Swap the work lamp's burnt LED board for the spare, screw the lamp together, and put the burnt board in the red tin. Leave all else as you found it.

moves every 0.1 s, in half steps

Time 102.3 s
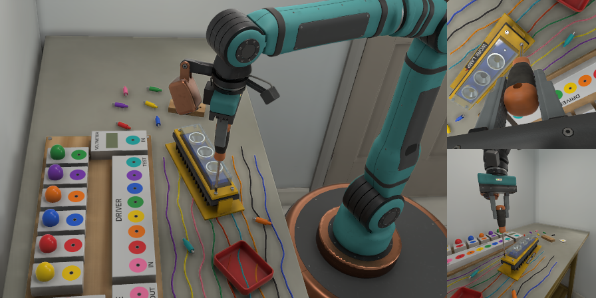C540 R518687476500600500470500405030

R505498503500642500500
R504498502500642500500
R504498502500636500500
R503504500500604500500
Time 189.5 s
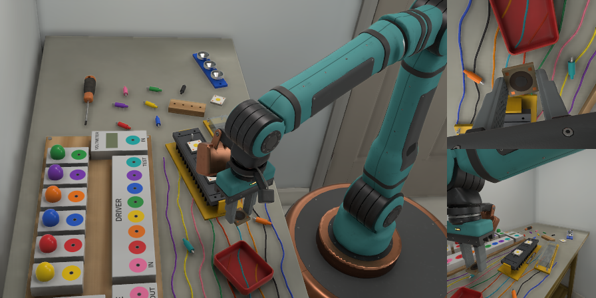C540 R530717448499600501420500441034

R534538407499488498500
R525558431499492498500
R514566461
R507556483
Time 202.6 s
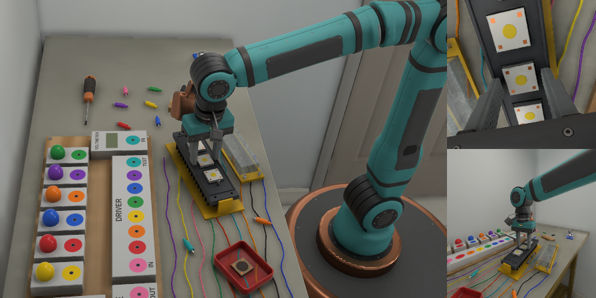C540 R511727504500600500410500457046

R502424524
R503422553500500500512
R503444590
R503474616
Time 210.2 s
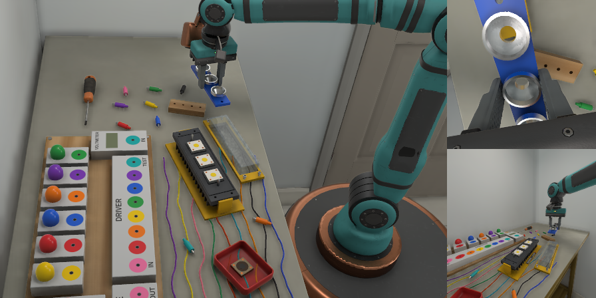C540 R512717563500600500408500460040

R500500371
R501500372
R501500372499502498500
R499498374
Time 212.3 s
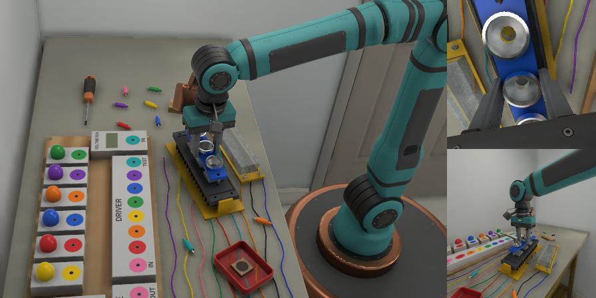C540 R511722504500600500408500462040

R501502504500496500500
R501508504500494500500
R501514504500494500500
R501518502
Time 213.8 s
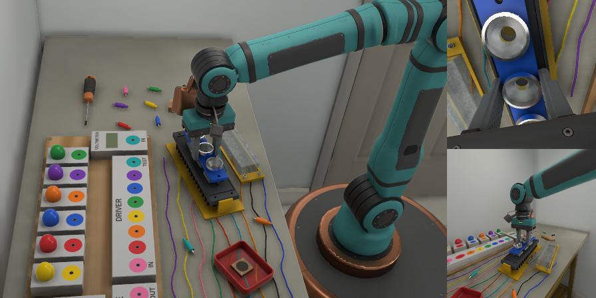C540 R511724504500600500409500459040

R503492497
hold
hold
hold
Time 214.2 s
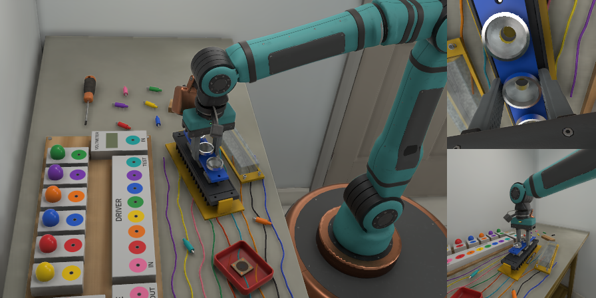C540 R511724504500600500409500459040

hold
R500502500
R500506500
R500508500
hold
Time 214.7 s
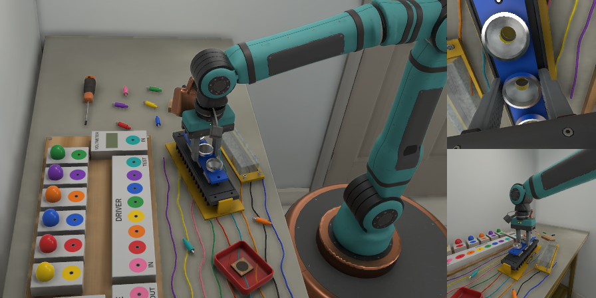C540 R511725504500600500409500459040

hold
hold
R503502500
R503506500
R503510500
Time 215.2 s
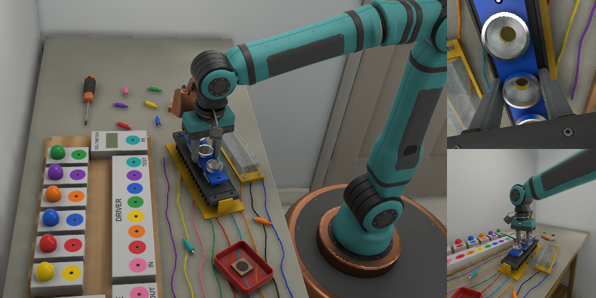C540 R511726503500600500409500459040

R501510502
hold
hold
hold
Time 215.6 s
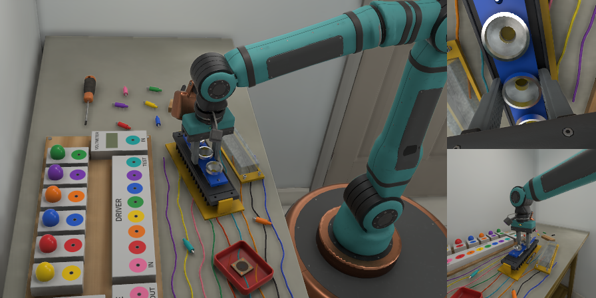C540 R511727504500600500409500459040

R503498500500500500512
hold
hold
R500498500
R500494500
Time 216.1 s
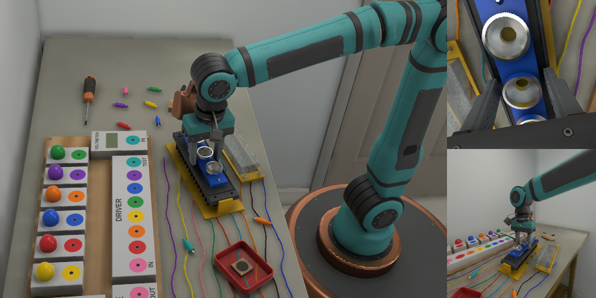C540 R511727504500600500409500459052

R500472500
R503444503
R512416514
R521406530500500500518
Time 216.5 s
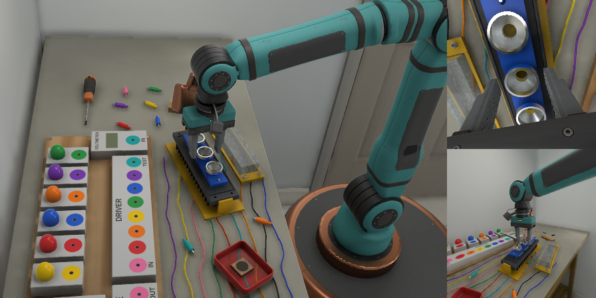C540 R511720504500600500409500459052

R541428560
R560458588
R573486606
R576498609
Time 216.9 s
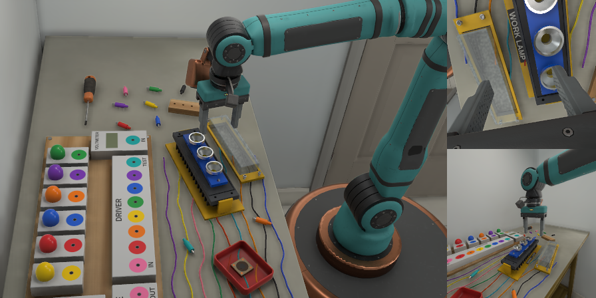C540 R519711516500600500409500459070

R565502594
R550502573
R531500545
R515500521
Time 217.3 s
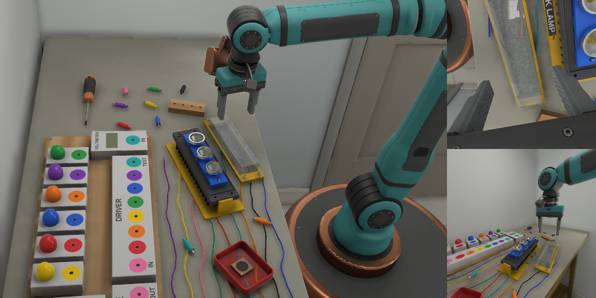C540 R528712529500600500409500459070

hold
hold
hold
R503524500
R503550500
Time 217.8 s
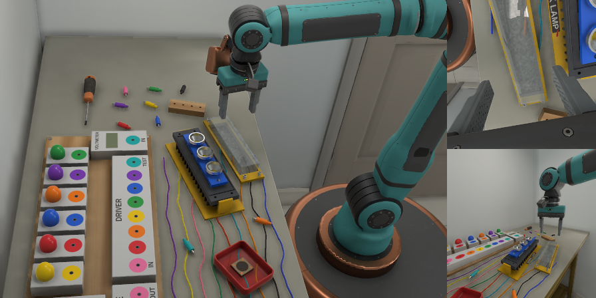C540 R529712531500600500409500459070

R503578500
R502588499
R502592499
R502588499
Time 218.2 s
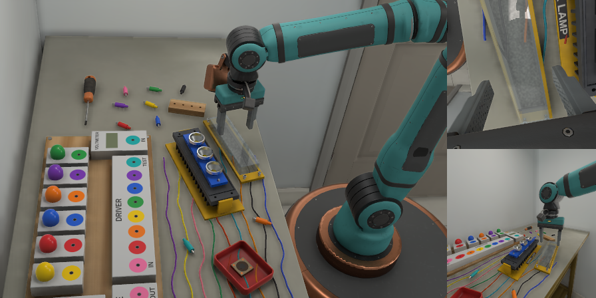C540 R529727530501600500409501459070

R503572500
R501550502
R501526502
hold
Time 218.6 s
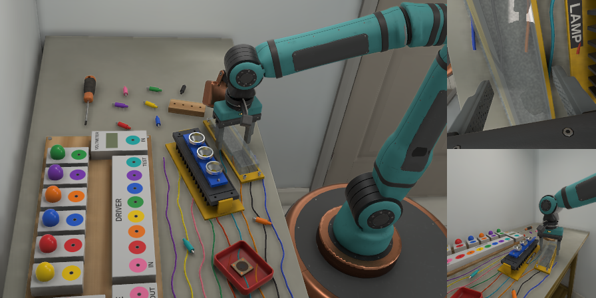C540 R529737531501600500409501459070

hold
R503498500498500501492
hold
R503498500500500500492
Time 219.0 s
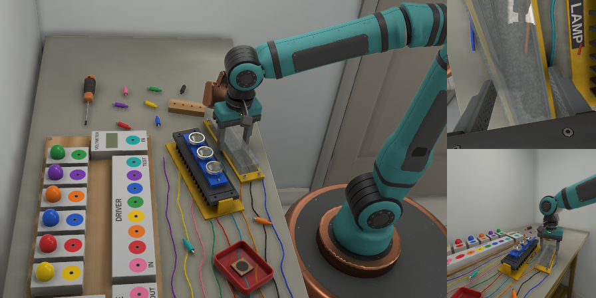C540 R529737531500600500409500459062

hold
R500498500500500500492
hold
R500498500500500500492
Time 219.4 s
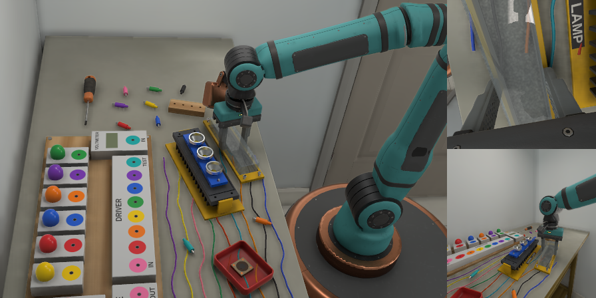C540 R529737531500600500409500459050

hold
R503498500
R503498500
hold
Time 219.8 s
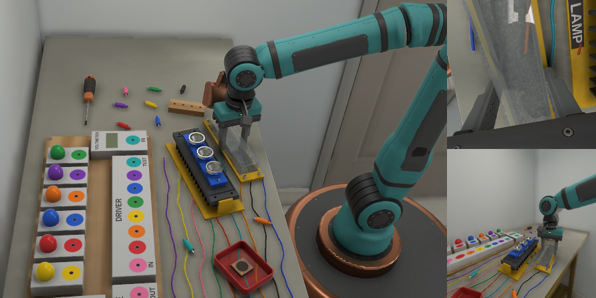C540 R529737531500600500409500459050

hold
R502478499
R502460499
R503458500
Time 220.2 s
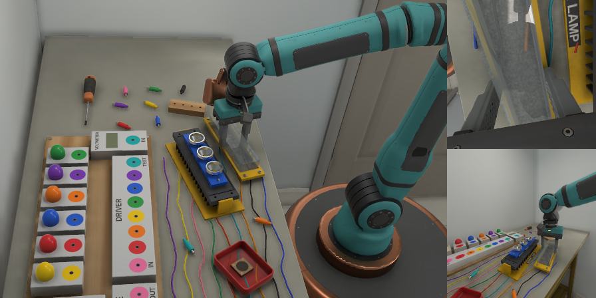C540 R529734530500600500409500459050

R501472502
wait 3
R503496500
hold
hold
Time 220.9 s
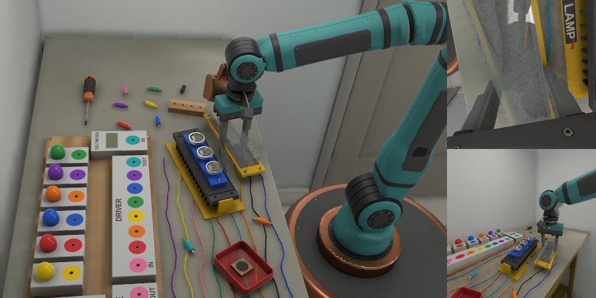C540 R529732531500600500409500459050

hold
R503496500
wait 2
R502476499
R502452499
R502422499
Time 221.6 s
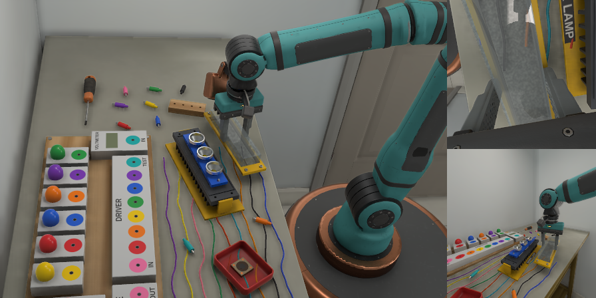C540 R529729530501600500409501459050

R502406499
R494402487
R485410473
R467436449500502500500
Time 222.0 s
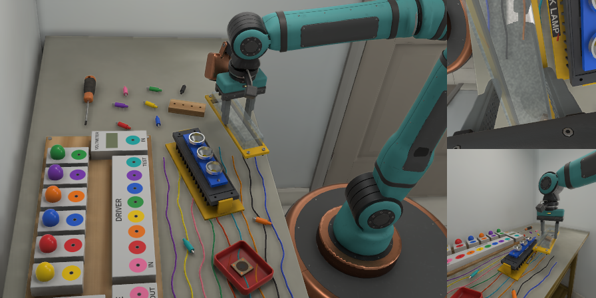C540 R528714529500600500409500459050

R453464430
R444488416
R441498411498502501500
R444500411498504501500
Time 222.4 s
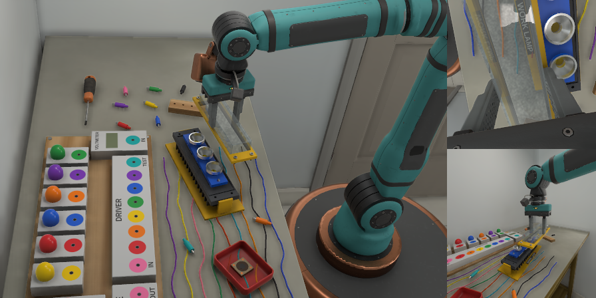C540 R519710516500600501408501460050

R447504417
R461516439
R476526463
R491522484
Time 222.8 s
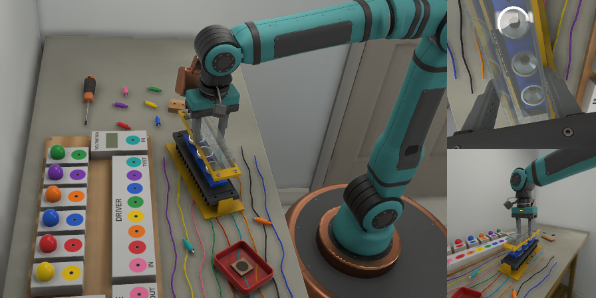C540 R512712505500600500408500462050

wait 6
R501496502
hold
hold
R501500502500498500500
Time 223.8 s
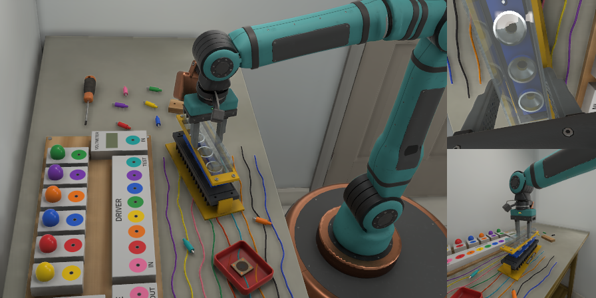C540 R511714504500600500408500462050

R500504503500494500500
R500508503
R500512500
R503516500
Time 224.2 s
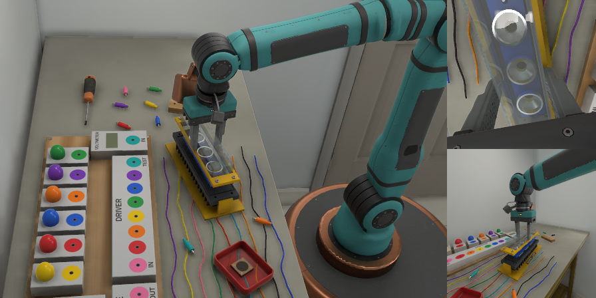C540 R511716504500600500409500459050

R503520500
R503524500
R501524502
R501516502
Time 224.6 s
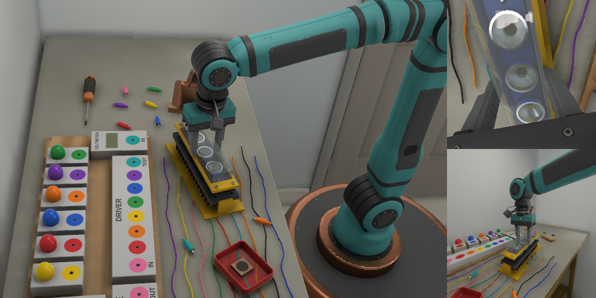C540 R511721504500600500409500459050

hold
R503500500
hold
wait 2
R501502502
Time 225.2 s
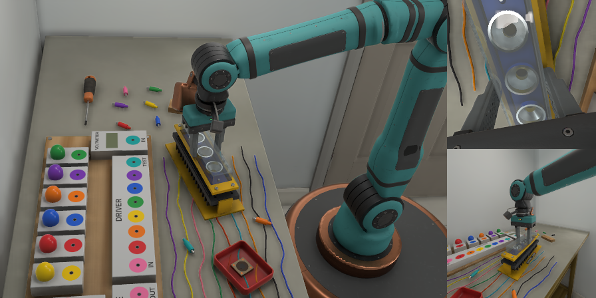C540 R511721504500600500409500459050

R501506502
R501510502
R501510502
R501506502
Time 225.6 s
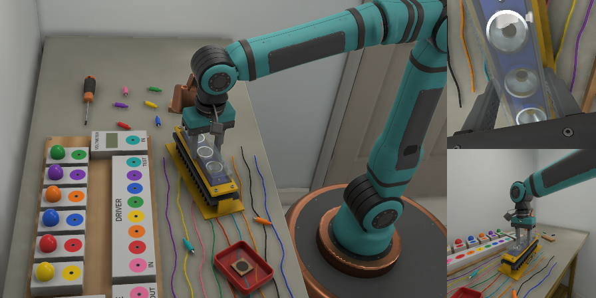C540 R511723504500600500409500459050

R501504502
hold
R503502500
R502504499
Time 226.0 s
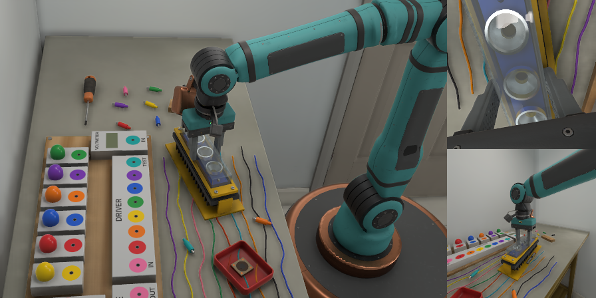C540 R511724504500600500409500459050

R502506499
hold
hold
hold
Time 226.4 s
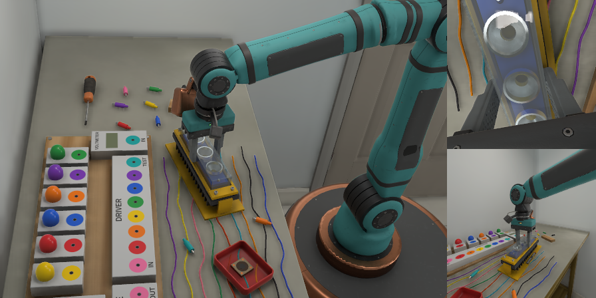C540 R511725504500600500409500459050

R501500502500500500516
hold
hold
hold
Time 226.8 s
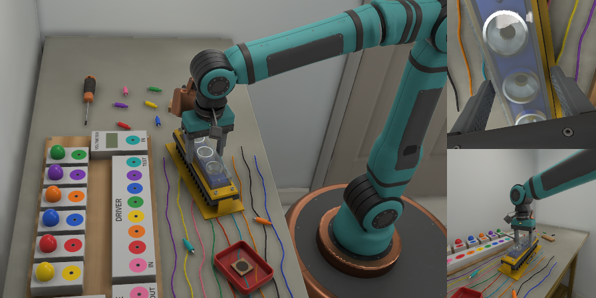C540 R511725504500600500409500459066

R503482500
R503456500
R497426505
R485406516498502501500
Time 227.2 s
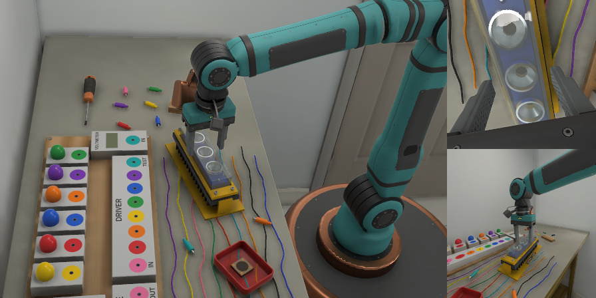C540 R511718504500600500409500459066

R463416537494504500492
R436448563492508497500
R413480586488510495492
R399500598488512495500
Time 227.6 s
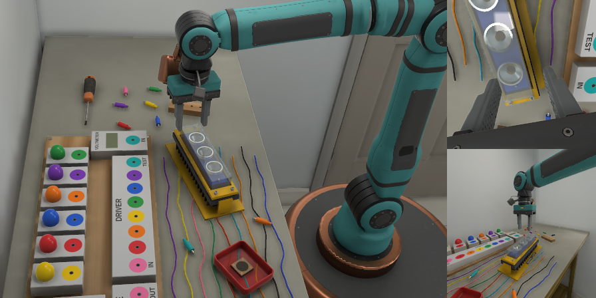C540 R499710514502600495407500463050

R398502602488512495500
R398502602488512495500
R396504600486512496500
R396506600487512498500
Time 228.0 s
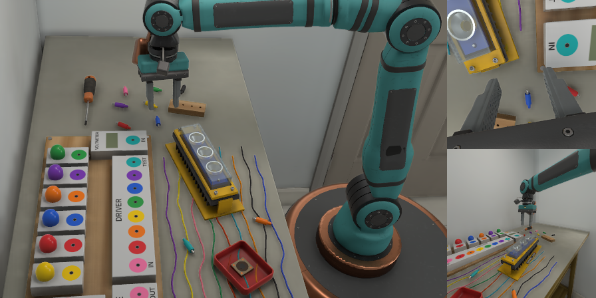C540 R481710531505599486405500470050

R398504599487512498500
R398504599487512498500
R396504597487512498500
R396504597487512498500
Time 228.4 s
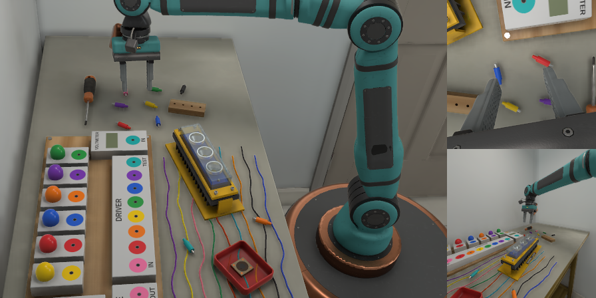C540 R464711548505597478403500477050

R396504597487512498500
R396504597486512499500
R395504599486512499500
R396502597486512499500
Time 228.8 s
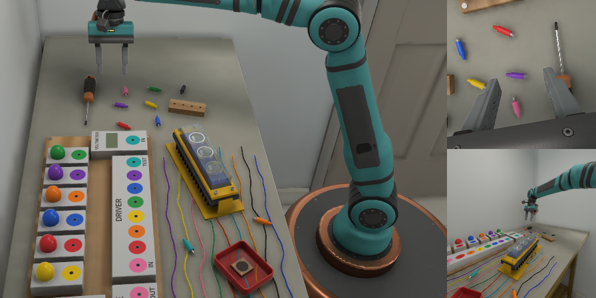C540 R446712564505595470401500484050

R401510593482512497500
R409522584476512497500
R427534563472508498500
R456540535472506498500
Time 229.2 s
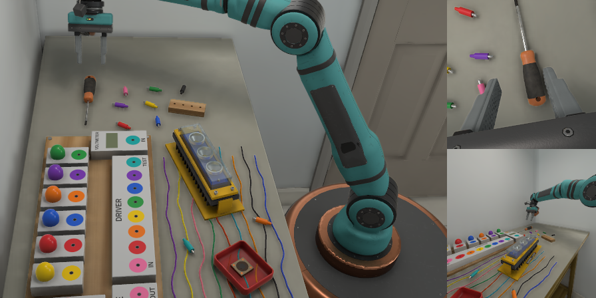C540 R430717578505590457401500489050

R482532513477502498500
hold
hold
hold
